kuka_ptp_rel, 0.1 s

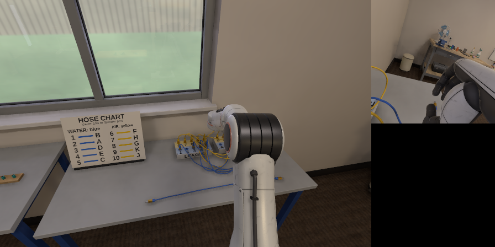R joints 11 32 92 -88 82 110, 643 -336 176, 13 -38 -91, -32 -89 33, 10, tips 25 44 155, 25 89 157, 9 61 105, -14 57 93, -30 56 85. Torso joints 469. Base. Camera 29 140 774, 82 -15 -56, -18 -98 0

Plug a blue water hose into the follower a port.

PTP_REL {A1 0.48, A2 0.35, A3 -0.46, A4 0.61, A5 1.61, A6 1.99}
GRIP(10.0)
